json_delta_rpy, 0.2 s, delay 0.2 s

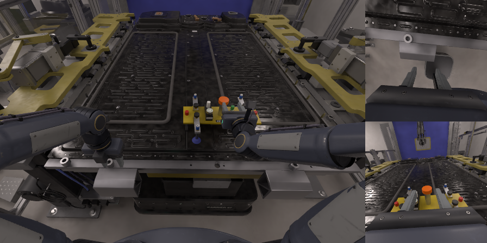R 548 -192 1174, 98 -1 -19, -1 -100 0, 50. L 358 250 1067, 0 0 -100, 0 -100 0, 48. Base. Head 0 46. Camera 52 0 1606, 69 0 -72, 0 -100 0

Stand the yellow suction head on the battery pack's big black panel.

{"right": {"position": {"x": 0.0, "y": 0.3, "z": 0.8}}}
